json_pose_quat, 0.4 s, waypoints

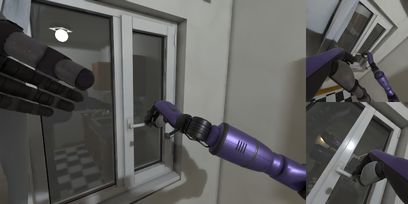R 851 -531 1484, 82 8 -57, 58 -10 81, 0, tips 25 73 217, 37 91 220, 7 96 222, -22 88 213, -48 92 191. L 424 -98 1729, -19 -86 -47, -98 14 14, 168, tips 26 19 216, 37 -182 218, 7 -183 219, -22 -184 213, -49 -181 180. Camera 110 -52 1741, 81 -56 -16, -56 -83 1
{"right": {"position": [0.851, -0.531, 1.484], "rotation": [0.283, 0.644, 0.609, 0.366], "gripper": 0.000, "thumb": [0.025, 0.073, 0.217], "index": [0.037, 0.091, 0.220], "middle": [0.007, 0.096, 0.222], "ring": [-0.022, 0.088, 0.213], "little": [-0.048, 0.092, 0.191]}, "left": {"position": [0.424, -0.098, 1.729], "rotation": [0.425, 0.588, -0.624, 0.290], "gripper": 0.168, "thumb": [0.026, 0.019, 0.216], "index": [0.037, -0.182, 0.218], "middle": [0.007, -0.183, 0.219], "ring": [-0.022, -0.184, 0.213], "little": [-0.049, -0.181, 0.180]}}

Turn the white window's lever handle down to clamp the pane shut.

{"right": {"position": [0.859, -0.521, 1.428], "rotation": [0.198, 0.678, 0.562, 0.430], "thumb": [0.027, 0.077, 0.216], "index": [0.036, 0.087, 0.219], "middle": [0.008, 0.087, 0.219], "little": [-0.048, 0.091, 0.191]}, "left": {"position": [0.428, -0.099, 1.728], "rotation": [0.425, 0.589, -0.623, 0.290]}}
